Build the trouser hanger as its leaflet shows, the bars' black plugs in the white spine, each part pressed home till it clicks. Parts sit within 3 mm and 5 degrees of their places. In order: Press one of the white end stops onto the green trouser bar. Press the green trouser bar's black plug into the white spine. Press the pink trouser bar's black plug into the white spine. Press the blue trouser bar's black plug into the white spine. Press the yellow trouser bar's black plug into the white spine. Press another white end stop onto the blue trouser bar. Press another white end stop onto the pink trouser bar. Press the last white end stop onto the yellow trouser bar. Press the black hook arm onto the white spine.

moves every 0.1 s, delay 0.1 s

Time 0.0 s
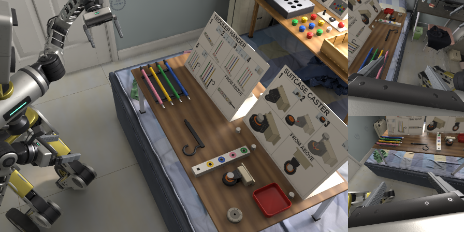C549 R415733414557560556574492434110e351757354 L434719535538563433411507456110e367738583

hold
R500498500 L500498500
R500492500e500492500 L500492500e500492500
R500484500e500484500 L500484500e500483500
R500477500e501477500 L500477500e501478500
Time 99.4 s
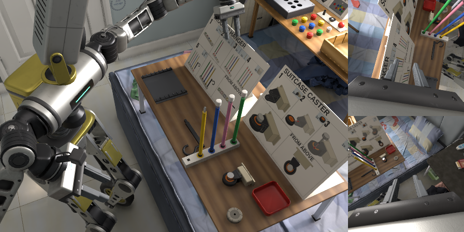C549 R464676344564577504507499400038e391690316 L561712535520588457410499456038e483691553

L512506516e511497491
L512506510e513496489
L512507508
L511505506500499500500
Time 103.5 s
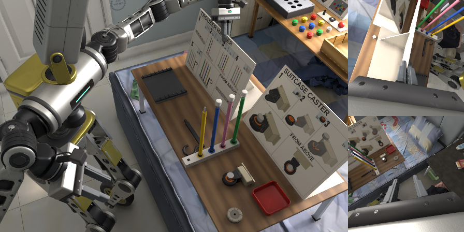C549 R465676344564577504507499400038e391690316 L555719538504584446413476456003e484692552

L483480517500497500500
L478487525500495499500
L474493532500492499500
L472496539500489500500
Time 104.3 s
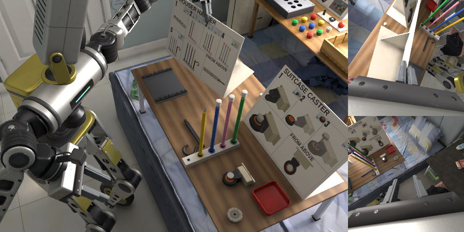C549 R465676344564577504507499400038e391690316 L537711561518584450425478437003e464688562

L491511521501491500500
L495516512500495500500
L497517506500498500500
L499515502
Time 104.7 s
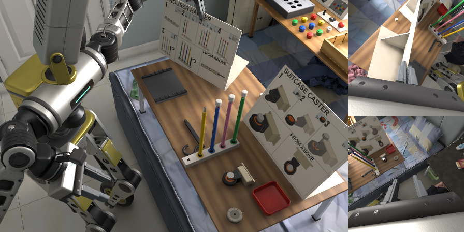C549 R465676344564577504507499400038e391690316 L533716571525585453435479427003e457688564

L499511500
L500507499
L500504500
hold
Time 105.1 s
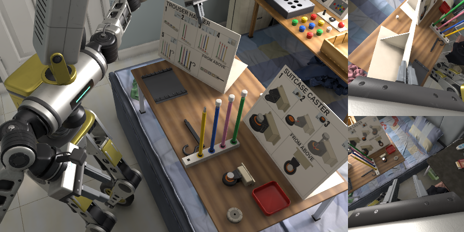C549 R465676344564577504507499400038e391690316 L532721571525585453435479427003e455689565

hold
L499499500500499500500
hold
hold
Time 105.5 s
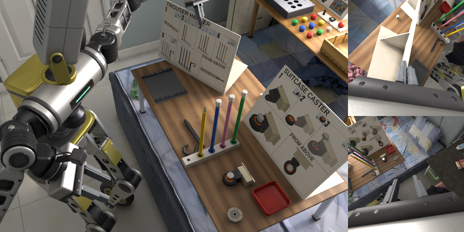C549 R465676344564577504507499400038e391690316 L532722571526585454436479426003e455689565

L500500499500500500540
L500500499500500500540
L500499500500500500540
L500500500500500500515
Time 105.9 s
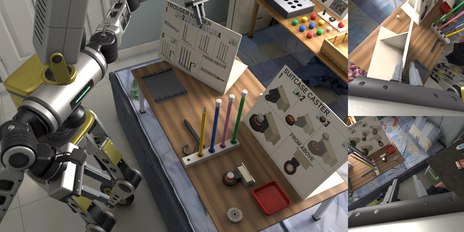C549 R465676344564577504507499400038e391690316 L532722571526585454436479426033e455689565

L500500500
hold
hold
hold
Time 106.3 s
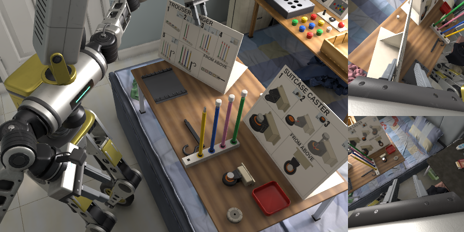C549 R465676344564577504507499400038e391690316 L532721571526585454436479426048e455689565

hold
L503501503501501499500
L506503507503501498500
L510504510504500496500
L512505513505500495500
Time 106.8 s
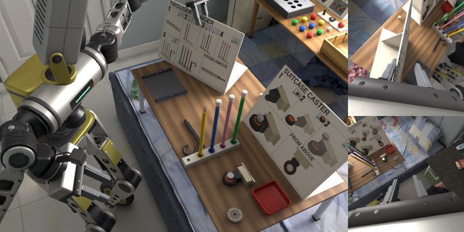C549 R465676344564577504507499400038e391690316 L534722573527585456435482426048e456689564

L514507516506500494500
L516508518507500494500
L516509518508500494500
L515509517507499494500
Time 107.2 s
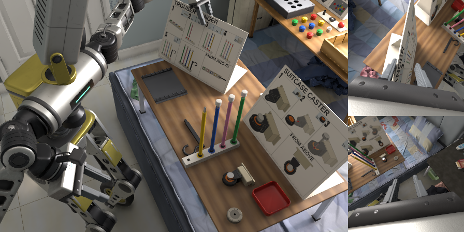C549 R465676344564577504507499400038e391690316 L540725580534586463434495425048e459689564

L513506515506499494500
L512501514506500495500
L509492511505500496500
L506485506503500498500
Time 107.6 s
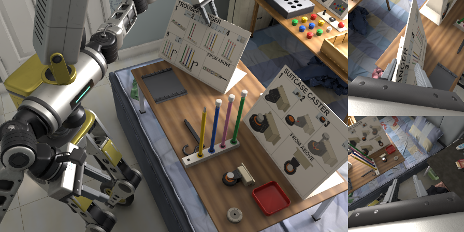C549 R464676344564577504507499400038e391690316 L546727586541586471434506425048e463689563

L502480502503502499500
L501480497504505499500
L500485493507508499500
L499492491509510499500
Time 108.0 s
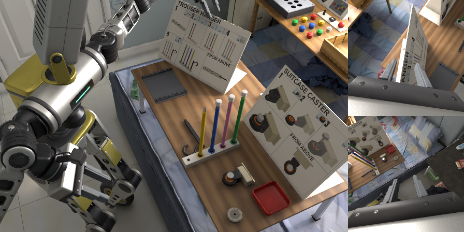C549 R465676344564577504507499400038e391690316 L547719586542587474431512429048e466689562

L498498490511513499500
L498502489512515499500
L499503488512515499500
L499503487512515499500
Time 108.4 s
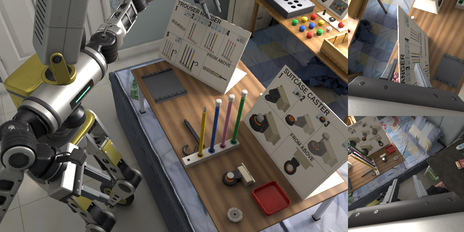C549 R465676344564577504507499400038e391690316 L546718582538590481419523447048e462688563

L498503487512515498500
L498503488512515499500
L499503489512515499500
L499503488512516499500e496502502
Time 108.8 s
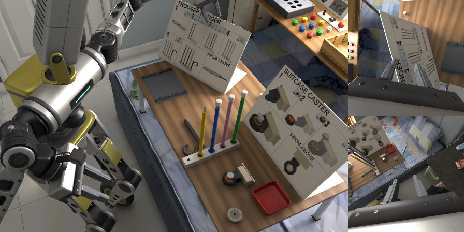C549 R464676344564577504507499400038e391690316 L545720577537592489410532471048e458688564

L499503488511516499500
L500503489511516500500
L500504489511516501500
L501504489511516501500
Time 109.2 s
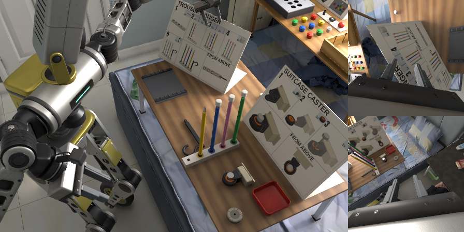C549 R464676344564577504507499400038e391690316 L545721572536593497407536499048e456688564

L501504489511516501500
L501504489511516501500
L501504489511516501500
L501504490511516501500
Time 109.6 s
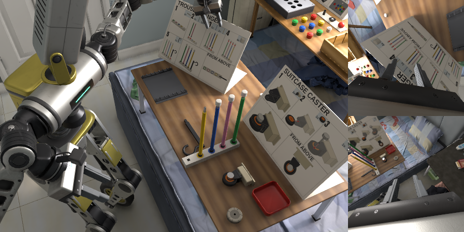C549 R465676344564577504507499400038e391690316 L546723567534594504409532526048e456687564

L501503490511516501500
L501503489511516501500
L501503489511516501500
L501504490511516502500
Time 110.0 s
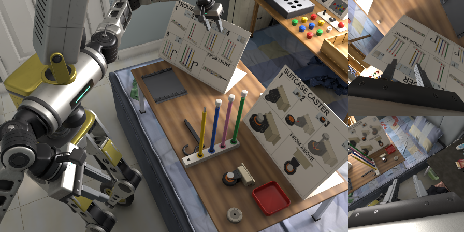C549 R465676344564577504507499400038e391690316 L546724563535593511418524552048e456687564

L502504491510516502500
L503505491510516502500
L504505491510516502500
L505505491510516503500
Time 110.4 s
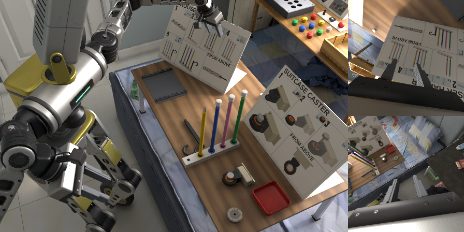C549 R465676344564577504507499400038e391690316 L547726559536592517433512573048e457686564

L505505491511516503500
L505506491511516503500
L505505492510516503500
L505505492510516503500
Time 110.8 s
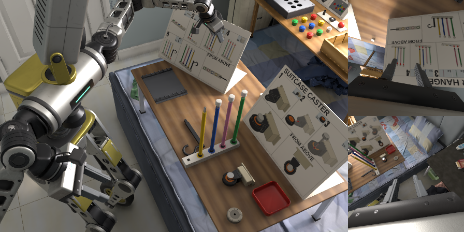C549 R465676344564577504507499400038e391690316 L549728555536590523452497587048e460686563

L505505491510517503500
L505505491510517503500
L505505492510516503500
L505506492510516503500
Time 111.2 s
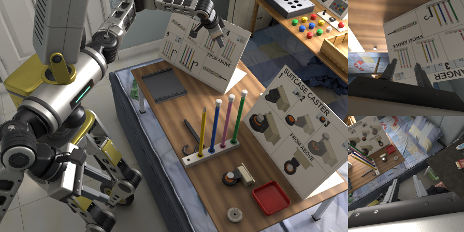C549 R465676344564577504507499400038e391690316 L551730551538588527475481595048e463687563

L506506491511516503500
L506506492511516503500
L507507493510516503500
L508507493510516504500
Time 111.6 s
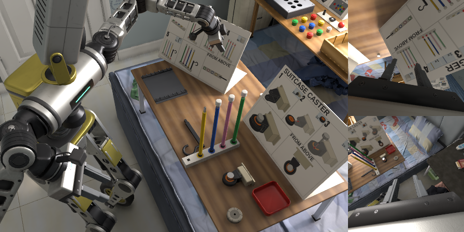C549 R465676344564577504507499400038e391690316 L554733548542585532499466594048e465687562

L509508493511516504500
L509507493511516504500
L509507493510516504500
L509507494510516504500
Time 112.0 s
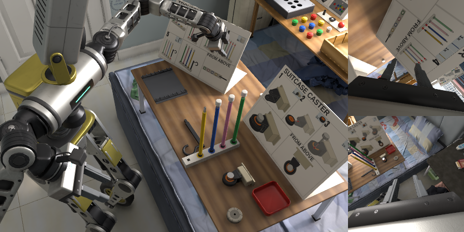C549 R465676344564577504507499400038e391690316 L558736545544583535523452585048e469689560

L509508493510516504500
L508507494510515504500
L505505496506509502500
hold
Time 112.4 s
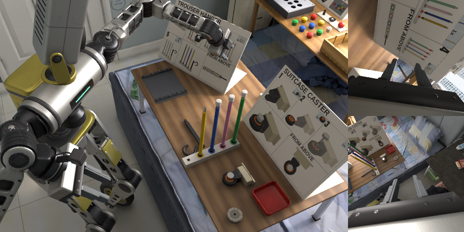C549 R465676344564577504507499400038e391690316 L561739542547580536543443570048e472690559

hold
L500499500500500500500
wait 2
L504503497504506501500
L508506494509513503500
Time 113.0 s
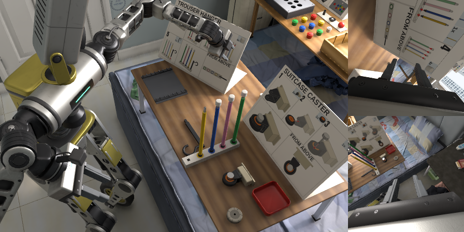C549 R465676344564577504507499400038e391690316 L561739542548580536544443569048e473690559

L509509493511516504500
L509509494511516504500
L510508494511516504500
L512508493511516504500
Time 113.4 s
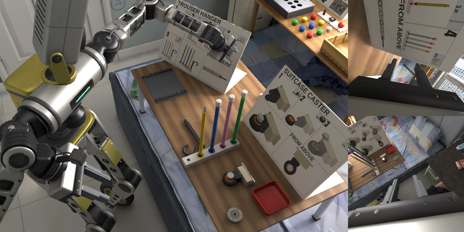C549 R465676344564577504507499400038e391690316 L565742540551577537560437550048e476692557

L512509494511516504500
L512510495511516504500
L512510495511516504500
L512509494511515504500
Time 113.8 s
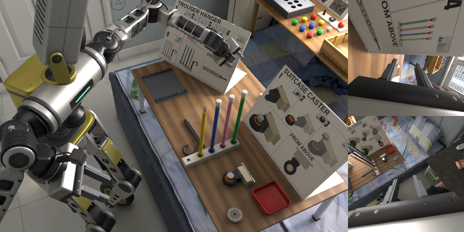C549 R465676344564577504507499400038e391690316 L570746537555575537572435523048e479695555

L512509494511515504500
L512509494511516504500
L512510494511516504500
L512510494511516504500
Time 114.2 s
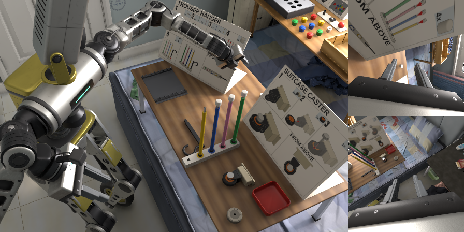C549 R465676344564577504507499400038e391690316 L575750535559573535579438495048e482697553

L512510495511515504500e507501495
L512509494511515504500
L513508494510516503500
L513510494511516504500
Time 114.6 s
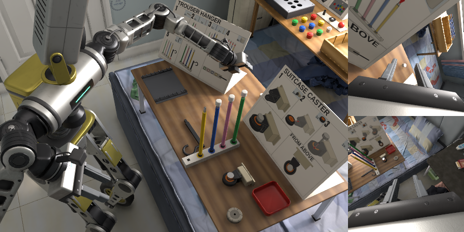C549 R465676344564577504507499400038e391690316 L581754532563571533578446468048e486699550

L513511495511516503500
L513511495511515503500
L513510495511515503500
L514510495511516503500
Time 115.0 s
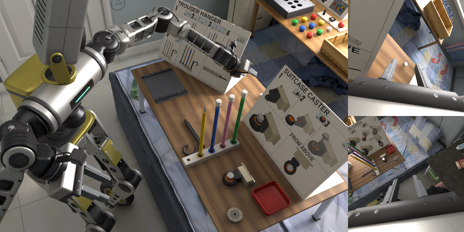C549 R465676344564577504507499400038e391690316 L586759530566569529570458442048e489701547

L514511495511516503500
L514511495512516503500
L514510494512516502500
L514510494511515502500
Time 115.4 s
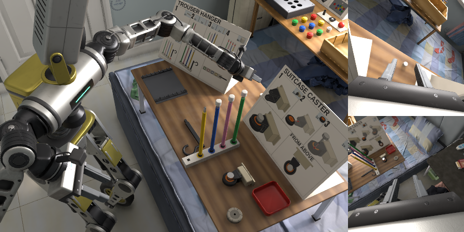C549 R465676344564577504507499400038e391690316 L592764528569568525555472421048e492703544

L513511495511515503500
L513510495511515503500
L512511495510514503500
L511512496509513502500
